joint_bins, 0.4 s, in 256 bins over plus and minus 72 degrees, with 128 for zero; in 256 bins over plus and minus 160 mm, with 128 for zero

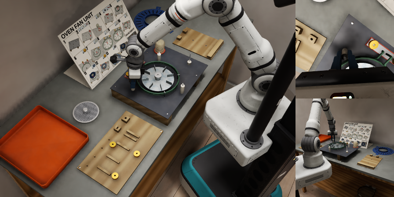R joints -49 32 106 2 36 -17, 411 410 108, 4 9 -100, 90 -44 0, 16. Torso joints 493. Base. Camera -401 826 1170, 52 -32 -79, -52 -85 0

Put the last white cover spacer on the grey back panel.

128 129 128 128 127 128 0 128 128 128 128
